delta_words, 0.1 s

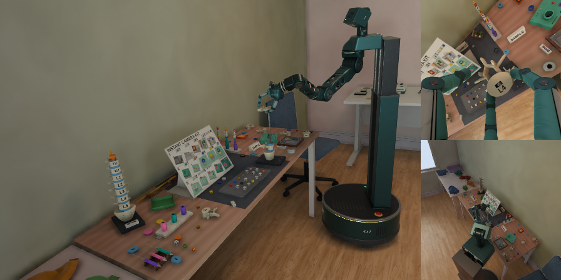R 276 492 1828, -47 84 29, 84 52 -17, 63, tips 0 -50 152, 42 25 153, -18 11 153. Base. Camera 841, -4 33 94, 99 12 0

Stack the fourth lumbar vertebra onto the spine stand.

R down 4 close 15t500500500i482490497m513492494 B500500500
